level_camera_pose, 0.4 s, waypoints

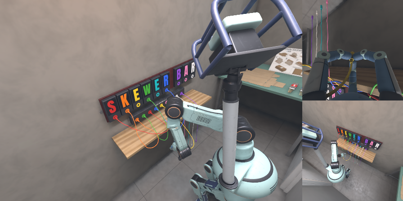R 100 992 778, -14 62 77, -86 -46 21, 6, tips 0 -12 133, 8 5 131, -11 7 132. Base. Camera 1661, -6 56 83, 99 10 0
R525748445486562577414454521006t500500500i500500500m500500500 B500500500

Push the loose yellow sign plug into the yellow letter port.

R514711439472550582447421531013t500521482i476486474m526484472
